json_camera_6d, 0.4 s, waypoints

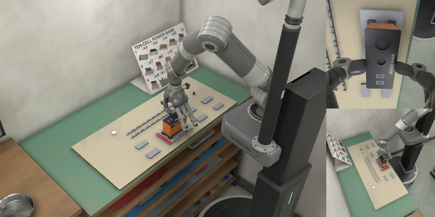R 57 40 1786, 1 78 63, 70 44 -56, 44, tips 0 -34 158, 30 108 170, 0 33 160, -30 95 176. Base. Camera 1278, 0 -77 -63
{"arm": {"position": [0.057, 0.040, 1.786], "rotation": [0.714, -0.444, 0.542, 0.701, 0.440, -0.562], "gripper": 0.044, "thumb": [0.000, -0.034, 0.158], "index": [0.030, 0.108, 0.170], "middle": [0.000, 0.033, 0.160], "ring": [-0.030, 0.095, 0.176]}, "base": [0.000, 0.000, 0.000]}

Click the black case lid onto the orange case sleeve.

{"arm": {"position": [0.057, 0.039, 1.786], "rotation": [0.714, -0.449, 0.538, 0.700, 0.435, -0.566], "gripper": 0.029, "thumb": [0.000, -0.030, 0.156], "index": [0.030, 0.108, 0.170], "middle": [0.000, 0.026, 0.158], "ring": [-0.030, 0.095, 0.176]}, "base": [0.000, 0.000, 0.000]}
